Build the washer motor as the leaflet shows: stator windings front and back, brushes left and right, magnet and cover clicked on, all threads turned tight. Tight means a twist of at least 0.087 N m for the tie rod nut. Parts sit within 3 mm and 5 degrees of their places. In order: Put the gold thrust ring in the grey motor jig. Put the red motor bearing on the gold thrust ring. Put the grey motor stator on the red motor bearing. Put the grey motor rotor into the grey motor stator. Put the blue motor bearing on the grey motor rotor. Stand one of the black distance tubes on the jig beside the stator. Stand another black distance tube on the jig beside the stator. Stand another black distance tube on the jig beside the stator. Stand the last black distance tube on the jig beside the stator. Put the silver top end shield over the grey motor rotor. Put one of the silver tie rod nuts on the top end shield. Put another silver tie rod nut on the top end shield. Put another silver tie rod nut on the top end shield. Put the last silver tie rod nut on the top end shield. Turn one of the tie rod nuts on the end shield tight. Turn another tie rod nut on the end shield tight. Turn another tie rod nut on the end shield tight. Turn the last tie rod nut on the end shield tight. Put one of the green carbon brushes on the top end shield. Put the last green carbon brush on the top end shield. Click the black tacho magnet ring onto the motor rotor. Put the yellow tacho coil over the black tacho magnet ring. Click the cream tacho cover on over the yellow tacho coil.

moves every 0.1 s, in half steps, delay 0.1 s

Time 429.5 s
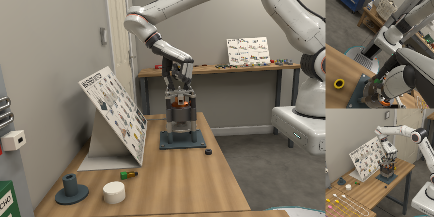C516 R512551483500600492599500490003t521549676i523583678m509565589r486561580l469559572e578461473

Rt500498500i500502500
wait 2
Ri499501500m500497505r500497504l501498505
Rm500499505r500497509l500498504
Rm500499510r500497509l501497508
Rm500500506r500500503
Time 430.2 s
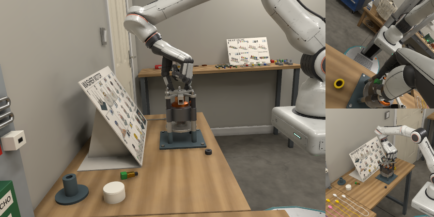C516 R511551483499600492599500490006t521547676i523587678m509562593r486558584l469557576e578461473

R502496501r500500503l500500504
R502486501m500500503r500500503l500500503
R503474500
R503460500m499500503r500500503l501500502
R502450501m499500503l501500502
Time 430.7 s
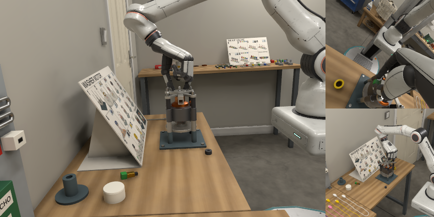C516 R512548483499600492599500490006t521547676i522587678m509562601r486557591l469556583e579460473

R502454501m500500503r500500502
R503466500m500500503
R503482500
hold
hold
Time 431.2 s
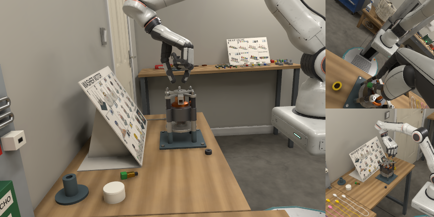C516 R512538483499600492599500490006t521547676i522587678m509562605r486557594l470556585e580459473

hold
hold
Rt500498501i499503501
Rt499485503i498518503
Rt500464503i498540502
Rt500451500i498549498
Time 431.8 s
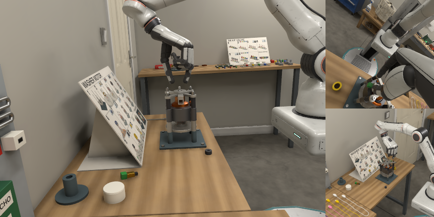C516 R512538483499600492599500490021t521537679i521598681m509562606r486557594l470556585e580459473

Rt502459497i501537496
Rt501472495i502522495
hold
Ri500505499
hold
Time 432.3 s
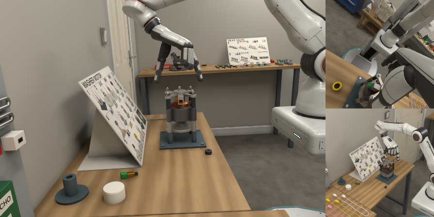C516 R512538483499600492599500490098t522485675i522647676m509562606r486557594l470556585e580459473

hold
hold
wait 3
R500500493497492500500t500503501i500491502
R499500482497482500500t500508501i500485502
R497500470497472500500t500511501i500483501
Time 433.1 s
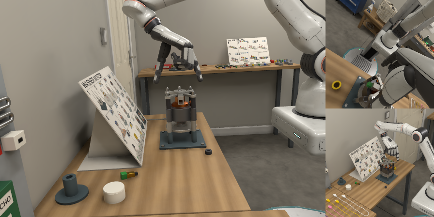C516 R511538482500600491600500494095t522486676i521643678m509562606r486557594l470556585e580459472

R497500463496466499500t500512500i500488500
R497500460496464499500t499512500i500489500
R497502460496462499500t500512500i500488500
R495500459497462498500t500513500i500488500
R495500459497464498500t500512500i500488495
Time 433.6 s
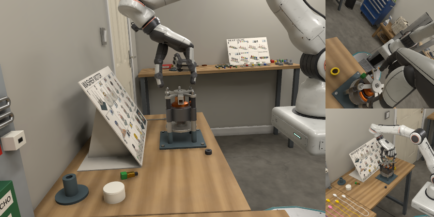C516 R510539471504599487596499528064t522506677i521620678m509562606r486557594l470556585e580459466

R494500461495464496500t500511500i500488487
R494498461495462496500t500510497i500494491
R494498461497462498500t500510491i500497492
R495500459497462498500t501508490i500500499
R495500459496464495500t500505503i501493498m500500498r500500498l500500498
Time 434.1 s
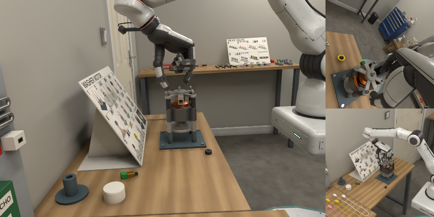C516 R509539460512598487580498560038t522525671i522606665m509562606r486557594l470556585e579460459

R493498460496464495500t500496505i500500498m500499500r500499500l501500500
R493498460498464496500t499501494i500501498m500500501r500500501
R494500461500464497500t499507493i500498500m500500499r500500499l501500500
R493500460498462496500t500516492i502488498m500500496r500500496l500500496
R491502461498462496500t500499496i500501500m500500501r500500501l499500500
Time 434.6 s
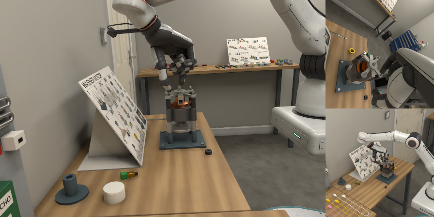C516 R507539449521597491554496584031t522530667i522602664m509562604r486557593l470556584e579461451

R492504464497464498500t500498499i500502500m500500501r500500501l500500501
R492508464497464498500t500500499i500499499m500500497r500501498l500501498
R489508464500462497500t500497498i499503500m500500501r500500501l501500501
R488510466500462497500i499505500m500500502
R488514469500464497500
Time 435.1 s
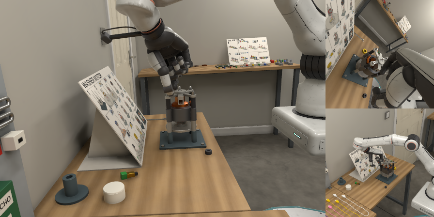C516 R504542439528596498520496598029t522531663i522601663m509561604r486557592l470556583e580462444

R489516472500464497500
R487516473498464499500
R485518474498462499500
R484520478500462497500
R485520476500464497500
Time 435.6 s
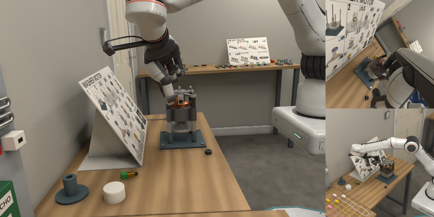C516 R500547431531595509484496599034t522528662i522605663m509562605r486557594l470555585e582463439

R484520478498464499500
R484522478498462499500
R484522478500462497500
R484522478500464497500
R484522478500464500500
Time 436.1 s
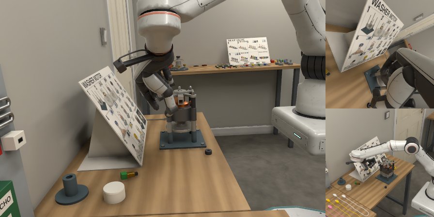C516 R495554425530593520451497587034t522528662i522605663m509562605r486557594l470555585e583463436

R484522478500462500500
R484520478501462498500
R484522478501464498500
R483524480501464498500
R484524481501462498500
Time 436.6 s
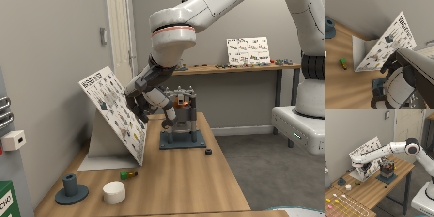C516 R490560419524592532423498564034t522528662i522605663m509562605r486557594l470555585e585462433

R485524479501462498500
R485522479500462500500
R483524480500462500500
R481524481503462500500
R483526483503464500500
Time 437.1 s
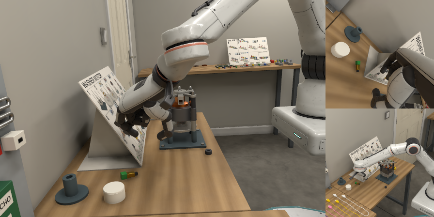C516 R484567413513590541405499532034t522528662i522605663m509562605r486557594l470555585e587462433

R482526484502462501500
R481526486502462501500
R481526486503464500500
R479530485503462500500
R480530487502462501500
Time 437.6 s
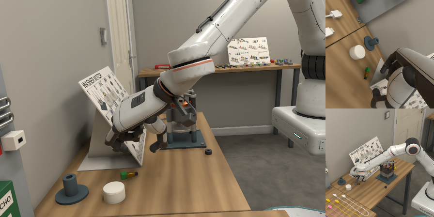C516 R478575408498588547400500497034t522528662i522605663m509562605r486557594l470555585e586462433

R479528492502464501500
R480530493502466501500
R484526495502474501500
R490520500499482502500
R494508501499490502500
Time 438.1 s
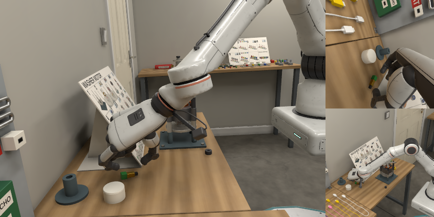C516 R472583404484587547406501467034t522528662i522605663m509562605r486557594l470555585e584463433

hold
hold
R502498504
R501500506
R502510511499500502500
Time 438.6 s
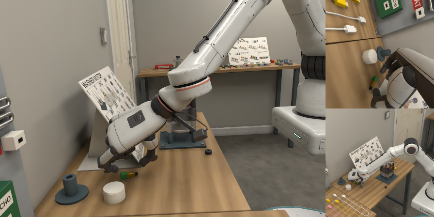C516 R471584405483587547407500464034t522528662i522605663m509562605r486557594l470555585e583464434

R500522517
R497528520
R496526519
R498518513
R498510509
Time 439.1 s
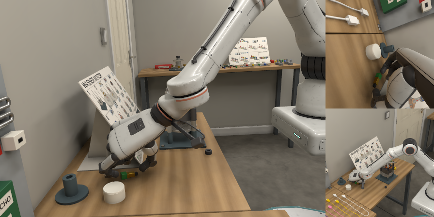C516 R470591409482587546406500465034t522528662i522605663m509562605r486557594l470555585e581465434

R501504506499500502500
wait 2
Rt500499501
Rt501502496i501497495
Rt502505493i502495493
Ri501495495
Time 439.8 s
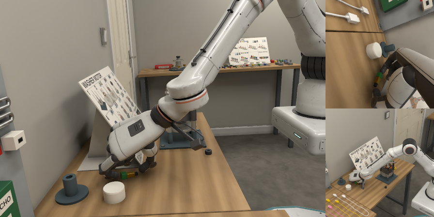C516 R470592409482587546406499465033t521529661i522604662m509562605r486557594l470555585e580466434

Rt501503497i501496498
Rt500502499i500496499
Ri501495500
Rt501502500i501495500
Rt500501500i500497500
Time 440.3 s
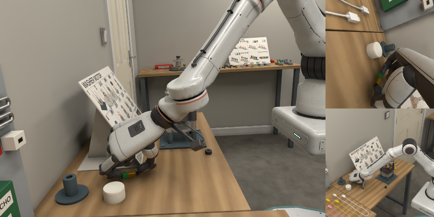C516 R470592409482587546406499465024t523534654i524597656m509562605r486557594l470555585e580466434

Rt500504499i500496498m500500497r500500497l500500498
Rt500505498i500495498m500499495r500500496l501500496
Rr500500496
Rt501506499i501495499m500500495r500500496l501501496
Rm500500495r500500496l501501496
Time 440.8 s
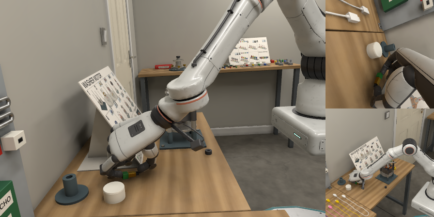C516 R470592409482587546406499465023t523533655i524595656m509561601r486557590l470555581e580466434

Rr500500496
Rt501506498m500500496r500501496l500501497
Rm500500496r500501496l500501497
Rm500500496r499501496l500501497
Rm500501496r499501497l500501497
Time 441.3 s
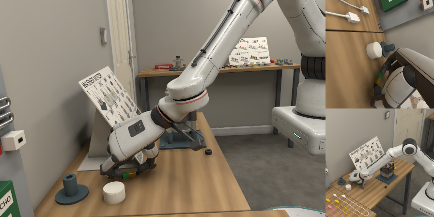C516 R470592409482587546406499465023t523534655i524595656m509561594r487557584l470557576e580466434

R502498504
Rm500502498r500502498l500501498
hold
hold
R500486503r499502499
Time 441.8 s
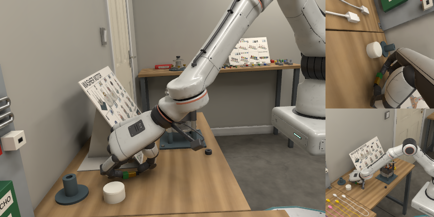C516 R470592410482587546406499465024t524534655i524595656m509563589r486559580l469559572e580466435

R500476503
R502480501
hold
hold
R508486496501500498500
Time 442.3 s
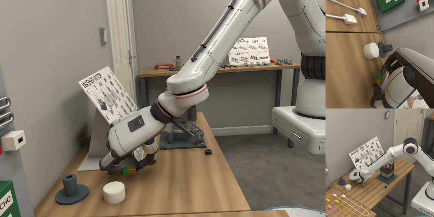C516 R470589410482587546406499465024t524534655i524595656m509563589r485561579l469559572e581464435

R519476491
R542474487
R568484486497500500500
R579488484
R581496485
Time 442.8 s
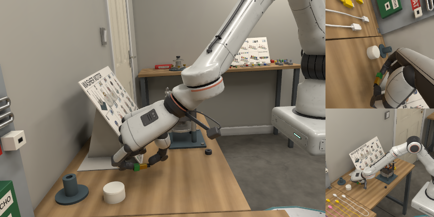C516 R481584406482587545407499464024t524534655i524595656m509563589r485561579l469559572e588460436

R557508490
R535518496
R517524500
R506526502498500499500
R502522501
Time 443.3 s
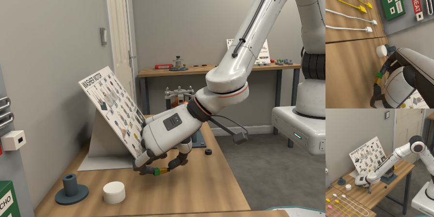C516 R492588404482587545407499464024t524534655i524595656m509563589r485561579l469559572e593456435

R502514501
hold
hold
hold
Rt500503499i500498500
R500498503t501500500i500499500
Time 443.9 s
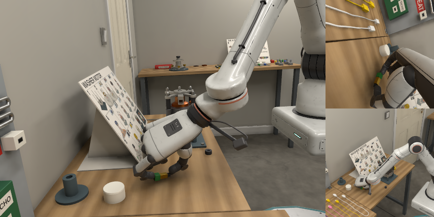C516 R492591404482588545407499464024t524534655i524595656m509563589r485561579l469559572e592458434

Rt500499500i500501500
Rt500498500i500502500
Rt499498500i500503500
Rt499497501i500505499m500500502r500499501l500499501
Rt499497504i499506503m500499508r500500505l500498505
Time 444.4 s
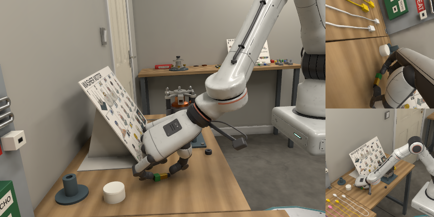C516 R491591404482588545407499464028t523531655i524598657m509563589r486561579l469559572e592458434

Rt499498503m500498510r500498505
Ri499502503m500499510r500498510l501498508
Rt499501500m500500507l501500505
Rt500501500m500500505r500499507l501500504
Rm500500503r500500503l501500502
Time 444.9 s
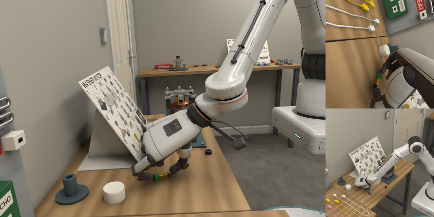C516 R491591404482588545407499464032t522529659i523603660m509562603r486558591l469557581e592458434

Rr500499502l501499503
hold
R502490501
R502478501
R502468501
R503464502
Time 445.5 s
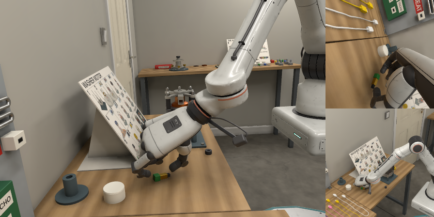C516 R491588404482588545407499464031t523530659i523603660m509562605r486557594l470556584e593457435

R503470502
R502484501
hold
hold
Rt500499501i499502502
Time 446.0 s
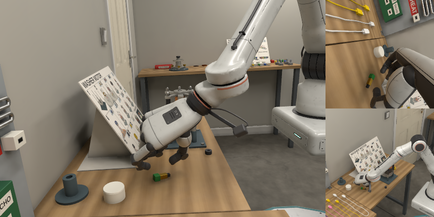C516 R491584404482588545407499464031t523530659i523603660m509562605r486557594l470556584e595455436

Rt501492509i498511511
Rt502476517i498528517
Rt501466515i500537512
Rt499466506i501530503
Rt500479500
Rt498491499
